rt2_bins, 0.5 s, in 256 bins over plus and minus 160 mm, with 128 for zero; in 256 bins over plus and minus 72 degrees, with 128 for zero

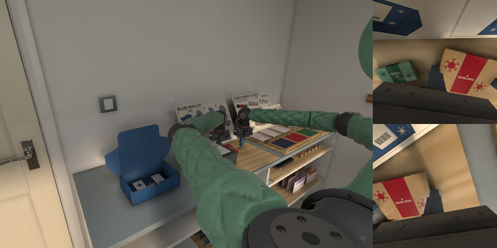R 920 -398 26, 0 3 -100, -11 -99 -3, 0. L 938 -235 25, -1 -3 -100, -10 -99 3, 0. Base. Camera 5 413 604, 85 -39 -34, -42 -91 -1

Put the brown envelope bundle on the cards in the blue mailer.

0 128 127 178 128 128 128 255 127 127 178 128 128 128 251 128 128 128
